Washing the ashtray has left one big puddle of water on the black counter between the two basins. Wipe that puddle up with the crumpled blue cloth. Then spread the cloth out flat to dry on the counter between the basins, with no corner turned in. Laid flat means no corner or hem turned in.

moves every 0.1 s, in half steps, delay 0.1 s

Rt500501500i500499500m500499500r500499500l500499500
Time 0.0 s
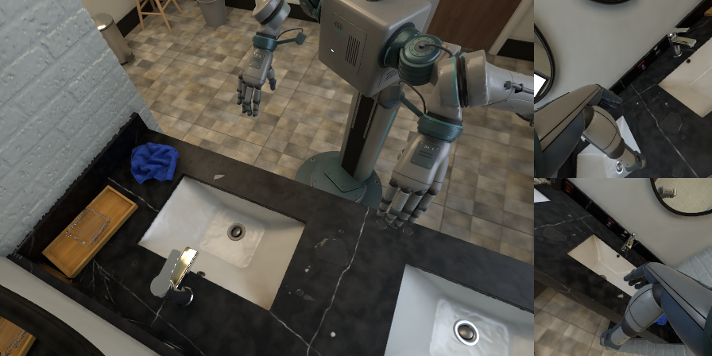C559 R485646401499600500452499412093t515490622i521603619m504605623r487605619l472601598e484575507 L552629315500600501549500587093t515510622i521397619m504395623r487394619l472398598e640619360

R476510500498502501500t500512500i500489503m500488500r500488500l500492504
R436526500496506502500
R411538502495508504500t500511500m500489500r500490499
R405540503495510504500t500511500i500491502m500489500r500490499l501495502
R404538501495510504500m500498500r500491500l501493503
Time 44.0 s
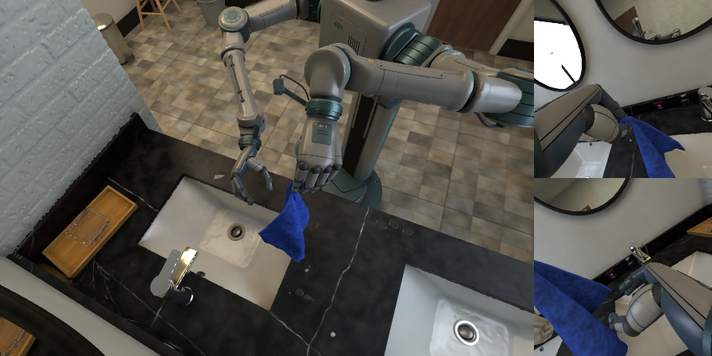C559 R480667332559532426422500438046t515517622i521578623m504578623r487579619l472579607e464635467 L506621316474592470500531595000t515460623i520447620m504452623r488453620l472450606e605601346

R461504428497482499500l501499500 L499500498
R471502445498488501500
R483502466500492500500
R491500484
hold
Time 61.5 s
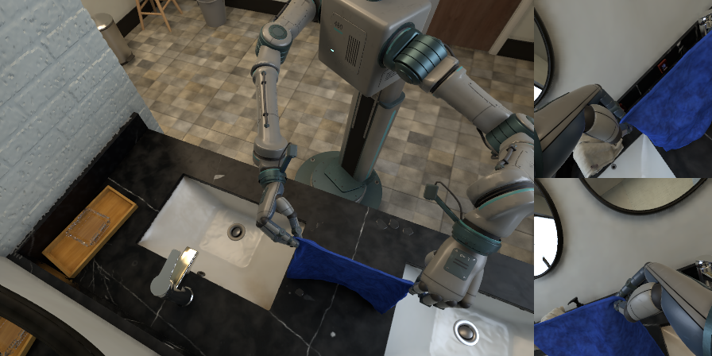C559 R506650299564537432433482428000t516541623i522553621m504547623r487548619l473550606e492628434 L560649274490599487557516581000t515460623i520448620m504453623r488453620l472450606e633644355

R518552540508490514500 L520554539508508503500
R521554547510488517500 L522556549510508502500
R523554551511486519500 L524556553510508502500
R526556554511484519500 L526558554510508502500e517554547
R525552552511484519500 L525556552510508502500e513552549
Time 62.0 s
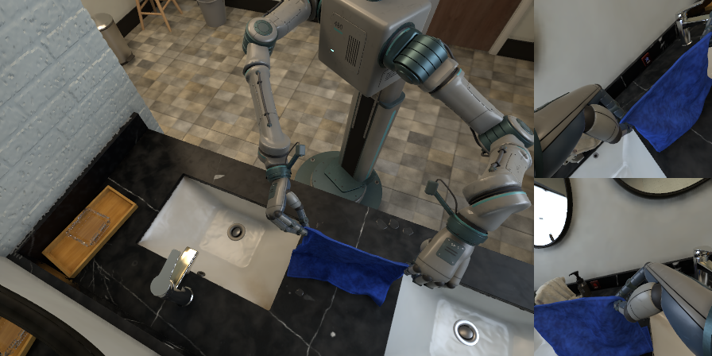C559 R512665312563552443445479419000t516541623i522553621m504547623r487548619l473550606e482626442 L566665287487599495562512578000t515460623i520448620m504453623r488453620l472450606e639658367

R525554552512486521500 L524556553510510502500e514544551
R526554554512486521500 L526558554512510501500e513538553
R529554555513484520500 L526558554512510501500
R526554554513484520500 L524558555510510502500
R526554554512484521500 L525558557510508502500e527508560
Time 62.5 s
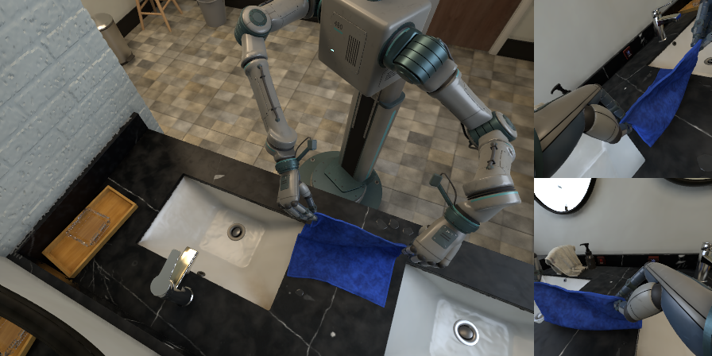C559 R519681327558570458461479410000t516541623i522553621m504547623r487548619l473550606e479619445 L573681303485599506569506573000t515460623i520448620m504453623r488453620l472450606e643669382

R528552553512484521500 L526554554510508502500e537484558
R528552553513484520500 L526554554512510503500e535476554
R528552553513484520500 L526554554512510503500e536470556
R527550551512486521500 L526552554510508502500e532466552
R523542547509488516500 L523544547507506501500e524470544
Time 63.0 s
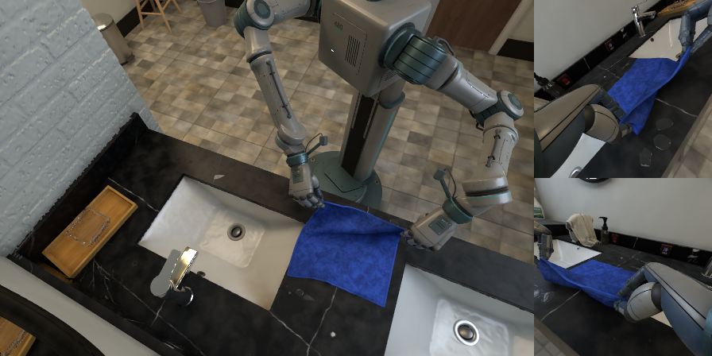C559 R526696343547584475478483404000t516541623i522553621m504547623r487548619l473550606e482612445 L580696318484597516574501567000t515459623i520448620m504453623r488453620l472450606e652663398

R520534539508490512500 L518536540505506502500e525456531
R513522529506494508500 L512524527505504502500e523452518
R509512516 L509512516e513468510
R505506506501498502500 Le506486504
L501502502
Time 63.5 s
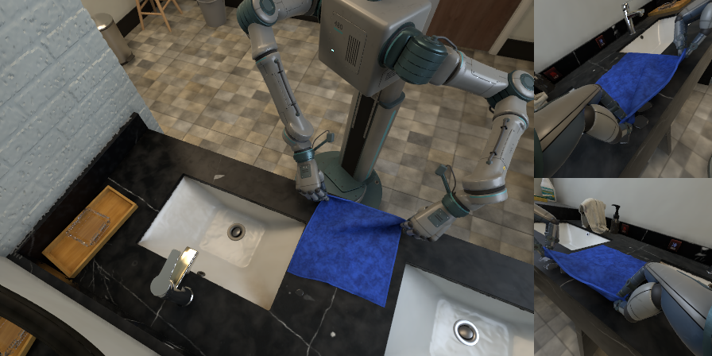C559 R529702350543588480484486402000t516541623i522553621m504547623r487548619l473550606e484610444 L584702325483597520576500565000t515459623i520448620m504453623r488453620l472450606e657654403

R500500500
hold
hold
hold
hold
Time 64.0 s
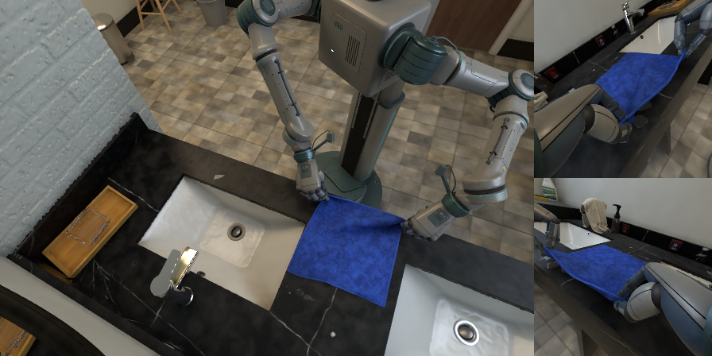C559 R529702350543588480484486402000t516541623i522553621m504547623r487548619l473550606e484610444 L584702325483597520576500565000t515459623i520448620m504453623r488453620l472450606e657654403

R502498499
hold
R501500502
hold
hold
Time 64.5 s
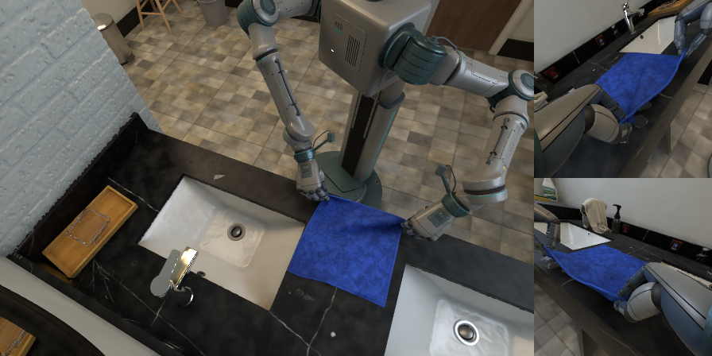C559 R529702350543588480484486402000t516541623i522553621m504547623r487548619l473550606e484610444 L584702325483597520576500565000t515459623i520448620m504453623r488453620l472450606e657654403

hold
hold
hold
hold
R502500505 L507500510e510472507
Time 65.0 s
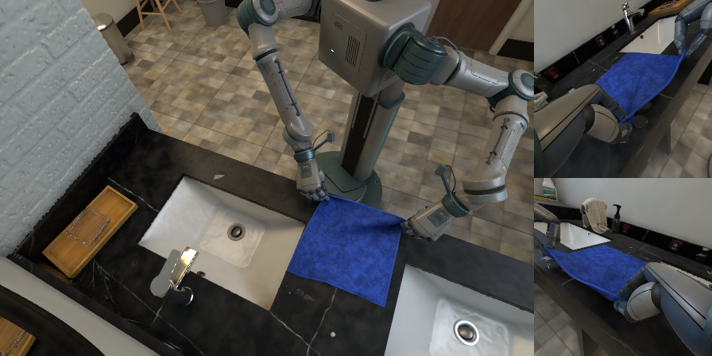C559 R529702350543588480484486402000t516541623i522553621m504547623r487548619l473550606e484610444 L584702325483597520576500565000t515459623i520448620m504453623r488453620l472450606e657654403

R505500511 L513500520e518442512
R506500513 L514500522e516440512
R504500509 L509500516e510456507
R502502505 L505502506e505472502
L501502502
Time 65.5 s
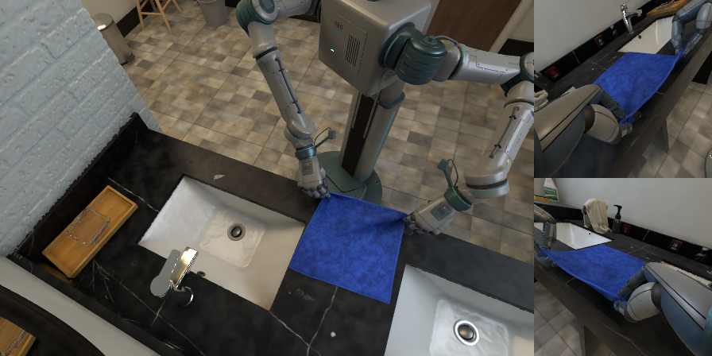C559 R530702352543588480484486402000t516541623i522553621m504547623r487548619l473550606e483609444 L586702329483597520576500565000t515459623i520448620m504453623r488453620l472450606e660642405

hold
hold
hold
Lt506461475i500519491m501511494r500499500l500499500
Lt503474485i500510496m500500498r499493501l498494501
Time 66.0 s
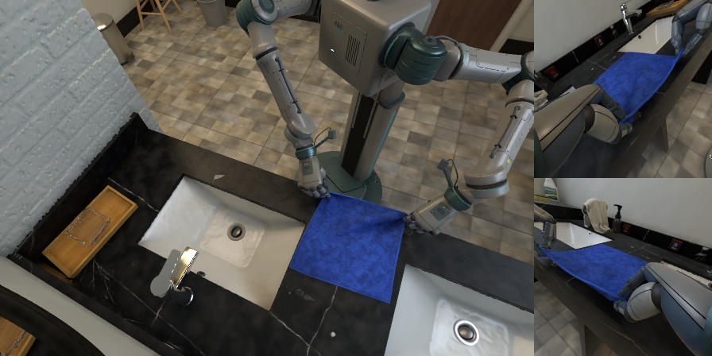C559 R530702352543588480484486402000t516541623i522553621m504547623r487548619l473550606e483609444 L586702329483597520576500565000t515459623i520448620m504452623r488452620l472450606e660642405

Lt501497496i501493502m500489500r499484501l499487502
Lt500513499i501483503m499479500r500483500l500482502
Lt500516499i501484502m500482500r501485499
Lt499517501i500489501m500488500l501494500
Lt500507501i500497500m500496500l501495500
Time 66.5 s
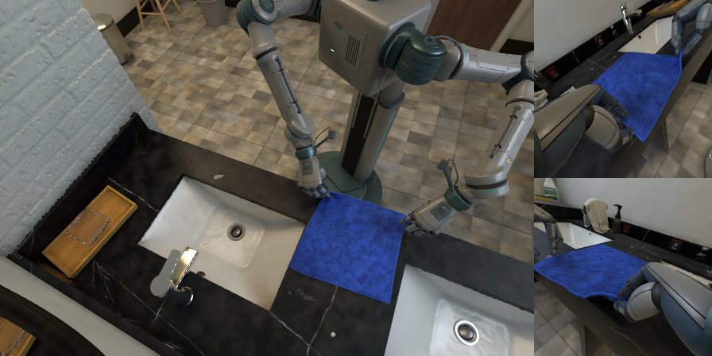C559 R530702352543588480484486402000t516541623i522553621m504547623r487548619l473550606e483609444 L586702329483597520576500565027t515473622i521431624m504432623r488432620l472432608e660642405

Lm500499500
Lt500499500
hold
L503494501l499499500
L512470501e505458502
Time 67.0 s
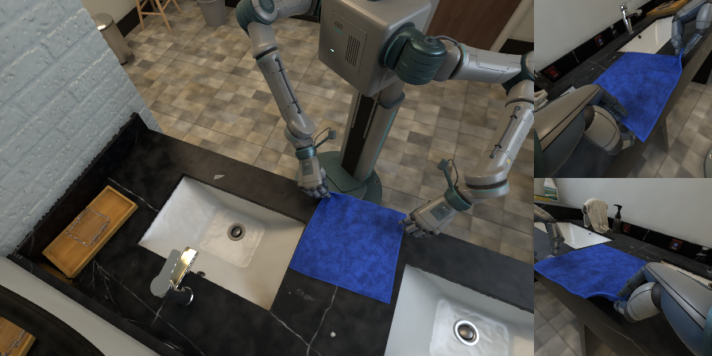C559 R530702352543588480484486402000t516541623i522553621m504547623r487548619l473550606e483609444 L586701329483597520576500565028t515474622i521431623m504431623r488431620l473428608e660641406

L516450502499502498500e508420499
L505448496495506498500e503440492
L485456487493512499500
L464470472488520499500
L446482463485528496500
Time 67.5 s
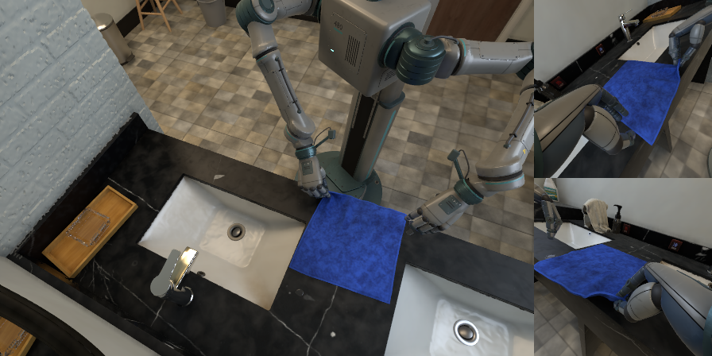C559 R530702353543588480484486402000t516541623i522553621m504547623r487548619l473550606e483609445 L584689326486598515582502558028t515474622i521431623m504431623r488431620l472428608e661630401

L437486458483530497500
L435486457481530497500
L432486456480530496500
L433486458480530496500
L435488457480530496500
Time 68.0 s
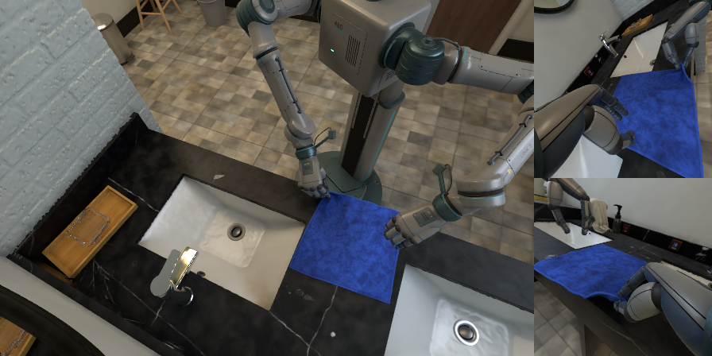C559 R530702352543588480484486402000t516541623i522553621m504547623r487548619l473550606e484609444 L567686314493600502595506531028t515474622i521431623m504431623r488431620l472428608e654632379

L437492456480530496500
L437504458480530496500
L437516458481530497500
L442528458481530497500
L444536459480530496500
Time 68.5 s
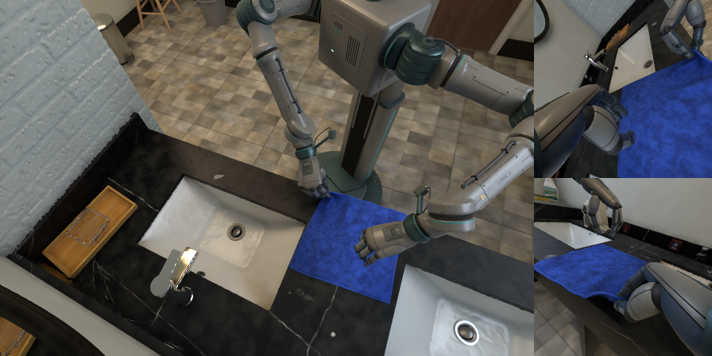C559 R530702352543588480484486402000t516541623i522553621m504547623r487548619l473550606e484609444 L549688302495599486600505501028t515474622i521431623m504431623r488431620l472428608e642633361

L443542460480530496500
L445542461481530497500
L447540460481530497500
L451536465481526497500
L464528474486518498500
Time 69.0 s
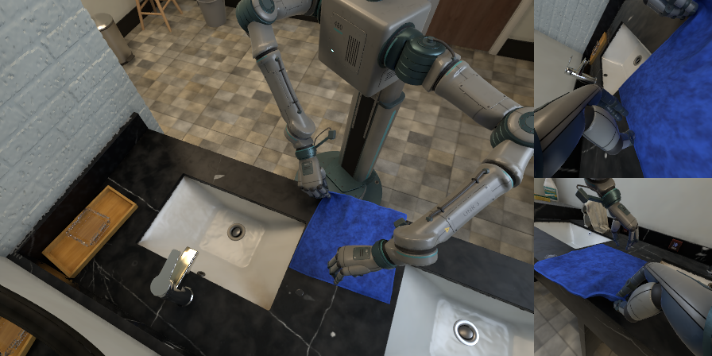C559 R530702352543588480484486402000t516541623i522553621m504547623r487548619l473550606e484609444 L534699291492595471596500472028t515474622i521431623m504431623r488431620l472428608e625632348

L477518484490512498500
L490506491496506500500
hold
hold
hold
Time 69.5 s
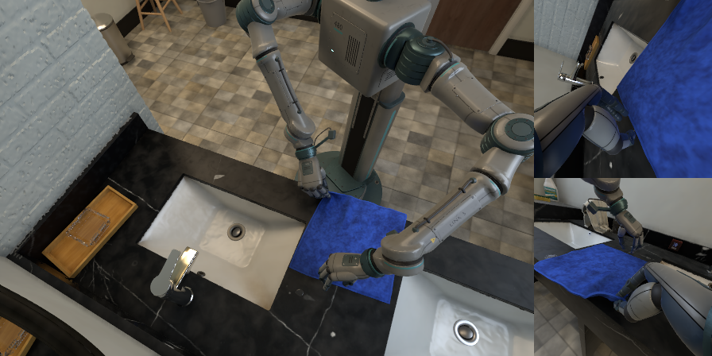C559 R530702352543588480484486402000t516541623i522553621m504547623r487548619l473550606e483609445 L531701288491594467594498467028t515474622i521431623m504431623r488431620l472428608e620632345

Lt500503501i500495500m500499500
Lt499518503i500477498m500487500r500494500l500498500
Lt498539500i500456489m500465496r499480500l498487498
Lt499551489i500449479m500453489r499459493l496468489
Lt499543483i500462478m500454481r500451485l494460480
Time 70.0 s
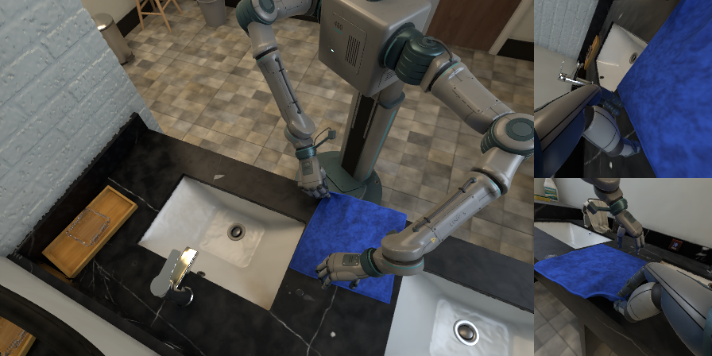C559 R530702352543588480484486402000t516541623i522553621m504547623r487548619l473550606e483609445 L531701288491594467594498467093t513510623i521389614m504398620r487410619l470413605e621632345

Lt501527482m500472485r501460482l496465475
Lr501477486l500480482
Lm500494496r500490492l503492490
L500502500m500497497r500496496l502496494
L502514504t501501499l500497495
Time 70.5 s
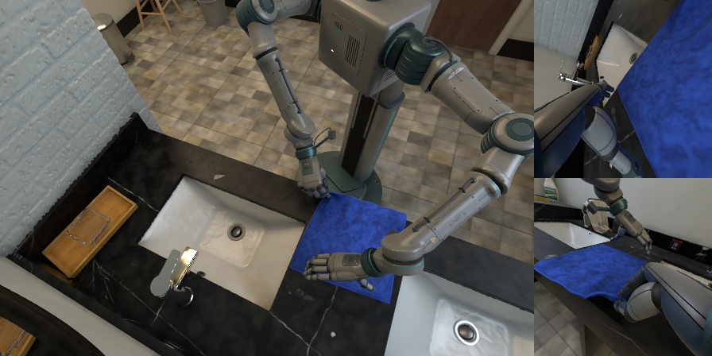C559 R530702352543588480484486402000t516541623i522553621m504547623r487548619l473550606e483609445 L531702288491594467594498467093t514537605i521370599m504369604r488368600l469378580e621632345

L506532508l499498498
L506540508
L504536505
L501526502l500500499
L500518500
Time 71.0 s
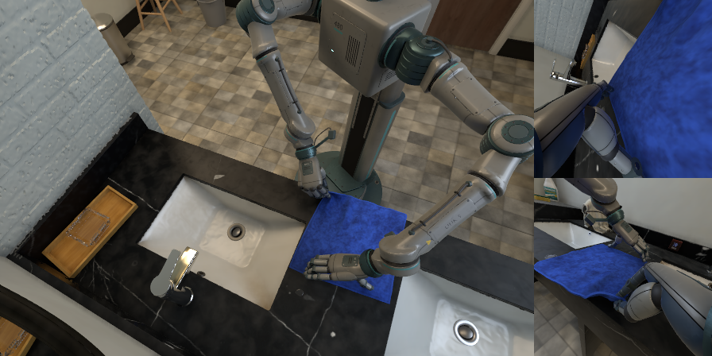C559 R530702352543588480484486402000t516541623i522553621m504547623r487548619l473550606e483609445 L532710290491594467594498467093t515537605i521370599m504368603r488368599l468376577e620632345

L500510500
hold
hold
Li501500500
R499498503t504532480i498483492m501493495r500502500l499502501 L500506500
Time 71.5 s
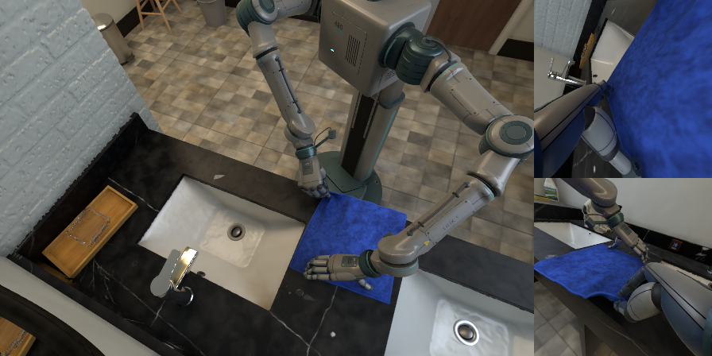C559 R530702353543588480484486402000t516541623i522553621m504547623r487548619l473550606e483609445 L532711290491594467594498467093t515537605i521369599m504368603r488368599l468376576e619632345

R495494509t501512492i499497498m500506499r500509501l498509502 L499508498t501500500
R491488515500502500500t499489499i500511502m499518500r499518501l498517502 L499508494500502500500
R490484522t498482501i500515502m498520500r500519500l500519501 L497508488
R484478529500504500500t498481501i499517502m499517500 L495508478i501501501
R481470535500506500500t499489501i499509501r501507499l502505500 L493508470501502502500
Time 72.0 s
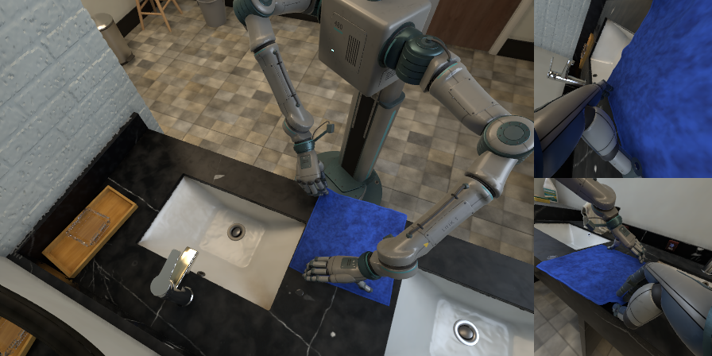C559 R528698358542588479482485403026t515527622i521568623m504568623r487568620l472570608e481604449 L531711287491594467594497466093t515537605i522368598m504368603r488368599l468376576e617632344

R478468538502506499500t500497500i500502500m500503500l501502500 L492508468501504502500i500502502
R479466540502506499500i500499500 L492508467
R479466540500506500500 L491508465i499503502
R480468539500506500500t500501500 L493508466500502500500i499503502
R480466539502506499500 L493508466500504500500
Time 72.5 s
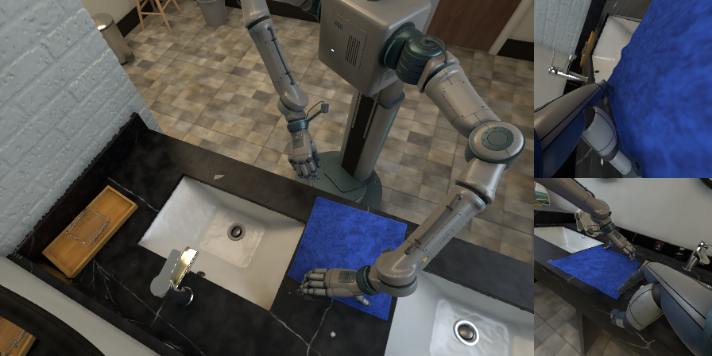C559 R522689370541588476476485404031t515524622i521570623m504571623r488571619l473572608e479593461 L528711279490594467593497464093t515537605i522369598m504368603r488368599l468376576e609633341

R479466540502506499500 L492506468
R479466540502506499500 L496502476i499503503
R479466540500506500500 L497492484
R479466540500506500500 L499470492
R480470539503506501500 L498448496
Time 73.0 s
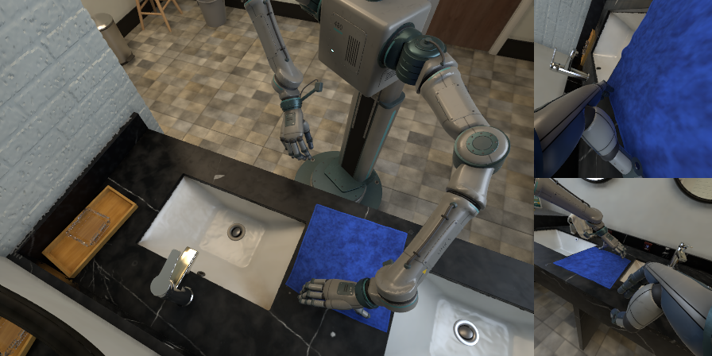C559 R516679381540588474470486406031t515525622i521570623m504571623r488571619l473572608e479583475 L527708273490594467593497463093t515537605i521371601m504368603r488368599l468376576e604633340

R486476533 L500448500500502500500i500499499
R492482521500502500500 L501460502i501498498
R495492509 L500480500
L499496498
hold
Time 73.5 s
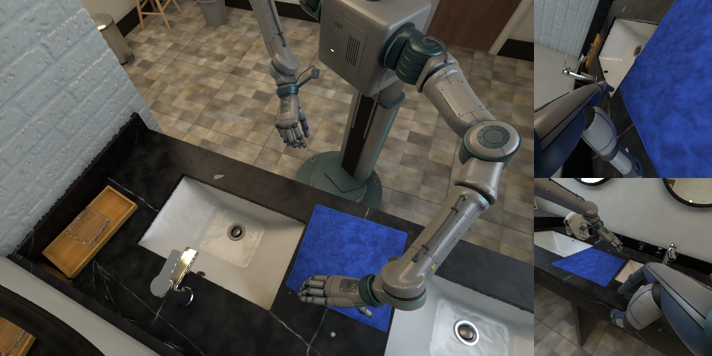C559 R514675386539588473467486406031t515525622i521570623m504571623r488571619l473572608e480579482 L527699273489594467593497462093t515537605i522370599m504368603r488368599l468376576e606630340

hold
L531472506504492500500
L563446509511484500500
L579438511513482501500
L576440512512482501500
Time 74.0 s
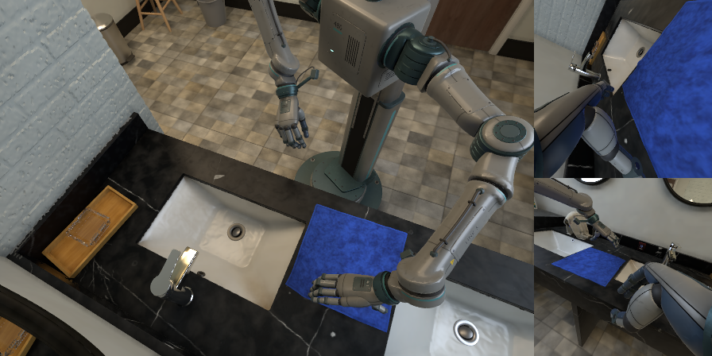C559 R514675386539588473468486406031t515525622i521570623m504571623r488571619l473572608e480579482 L538690275492596472596499471093t515537605i522370599m504368603r488368599l468376576e617629344

L573442511511482500500
L577446511513480499500
R498500501 L582458512514480498500
L588468511514480498500
L591478512515478500500e545508532
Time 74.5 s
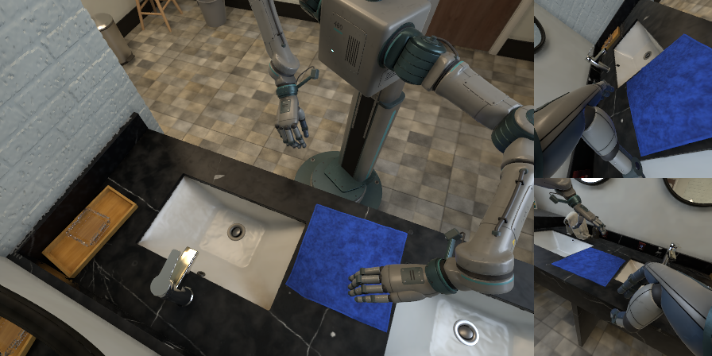C559 R514675386539588473468486406031t515525622i521570623m504571623r488571619l473572608e480579482 L561677278497598482599501489093t515537605i522370599m504368603r488368599l468376576e632633353

L591486512515478500500e543506538
L593492513514478498500e538512536
L593492513514478498500
L588492511515478500500
L577494510513482499500
